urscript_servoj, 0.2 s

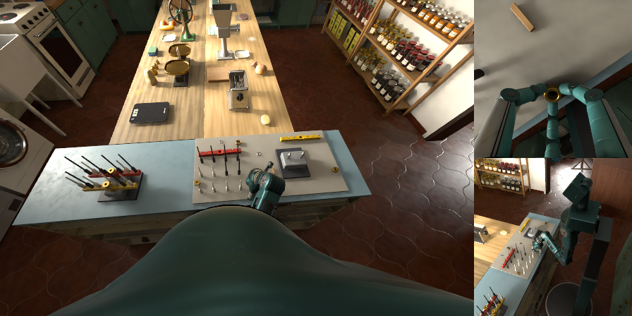R joints 31 -3 116 29 -85 135, 378 -121 25, 0 -1 -100, -95 -31 0, 27, tips 0 -21 153, 18 11 153, -19 11 153. Torso joints 755. Base. Camera 98 -7 775, 53 -5 -85, -10 -100 0
servoj([0.5490, -0.0560, 2.0250, 0.5095, -1.4817, 2.3529])
rq_move(209)
set_thumb([0.000, -0.021, 0.153])
set_index([0.018, 0.011, 0.153])
set_middle([-0.019, 0.011, 0.153])
set_torso([0.755])
set_base([0.000, 0.000, 0.0000])

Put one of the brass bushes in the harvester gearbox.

servoj([0.5506, -0.0493, 2.0461, 0.5109, -1.5074, 2.3668])
rq_move(240)
set_thumb([0.000, -0.007, 0.146])
set_index([-0.001, -0.001, 0.142])
set_middle([-0.001, 0.001, 0.142])
set_base([0.000, 0.000, 0.0001])
